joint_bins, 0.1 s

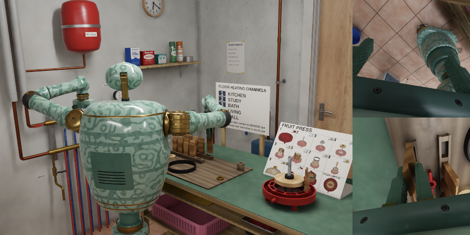R joints 86 38 -72 66 -144 121 107, 585 -312 155, 1 0 -100, -85 53 -1, 13. L joints 156 73 -132 117 153 -122 81, 361 377 295, 0 0 -100, 0 -100 0, 110. Torso joints 383. Base. Camera -1390 -565 714, 95 22 -21, 22 -98 -3

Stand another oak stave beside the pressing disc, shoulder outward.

130 135 125 135 130 130 117 0 128 128 128 128 128 128 128 255 128 128 128 128
